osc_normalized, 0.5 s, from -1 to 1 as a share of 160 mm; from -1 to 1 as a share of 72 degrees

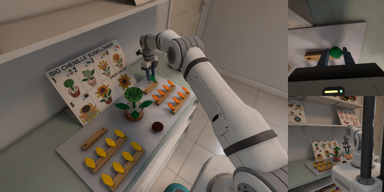R 649 -397 56, -18 0 -98, 3 -100 -1, 39. Base. Camera 218 222 644, 43 -55 -71, -78 -63 2

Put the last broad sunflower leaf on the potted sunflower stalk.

[-0.004, 0.060, 0.202, 0.000, 0.000, -0.007, 1.00, 0.000, 0.000, 0.000]
